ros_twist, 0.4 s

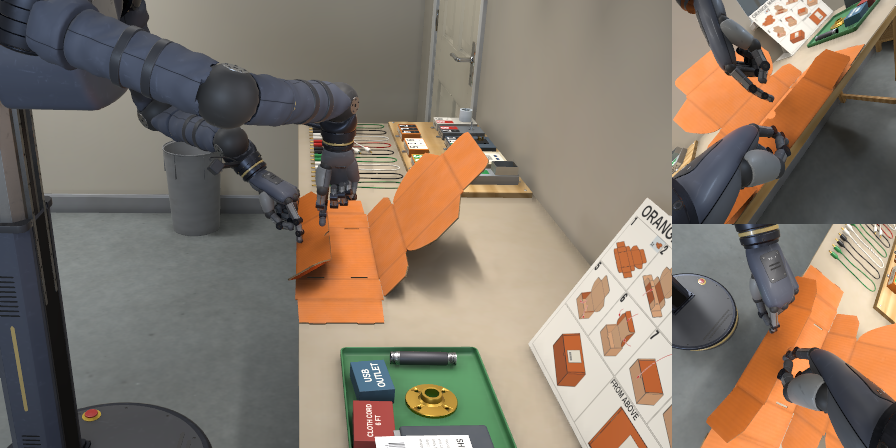R 522 -74 951, -3 -54 -84, 6 84 -54, 0, tips 33 79 94, 29 110 121, 5 40 64, -10 38 59, -22 38 54. L 426 54 856, 11 -7 -99, -92 38 -13, 0, tips 32 -78 95, 28 -93 125, 6 -40 64, -10 -37 59, -22 -37 55. Base. Camera 524 -1392 1505, 1 92 -40, 100 0 3

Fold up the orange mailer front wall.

right_twist: {linear: {x: 0.002, y: 0.000, z: -0.034}, angular: {x: -0.03, y: 0.01, z: 0.00}}
right_gripper: {position: 0.000}
right_thumb: {thumb_x: 0.000, thumb_y: 0.000, thumb_z: 0.000}
right_index: {index_x: 0.000, index_y: 0.000, index_z: 0.000}
right_middle: {middle_x: 0.000, middle_y: 0.000, middle_z: 0.000}
right_ring: {ring_x: 0.000, ring_y: 0.000, ring_z: 0.000}
right_little: {little_x: 0.000, little_y: 0.000, little_z: 0.000}
left_twist: {linear: {x: 0.000, y: 0.000, z: 0.000}, angular: {x: 0.00, y: 0.00, z: 0.00}}
left_gripper: {position: 0.000}
left_thumb: {thumb_x: 0.000, thumb_y: 0.000, thumb_z: 0.000}
left_index: {index_x: 0.000, index_y: -0.028, index_z: -0.004}
left_middle: {middle_x: 0.000, middle_y: 0.000, middle_z: 0.000}
left_ring: {ring_x: 0.000, ring_y: 0.000, ring_z: 0.000}
left_little: {little_x: 0.000, little_y: 0.000, little_z: 0.000}
cmd_vel: {linear: {x: -0.001, y: 0.000}, angular: {z: 0.002}}
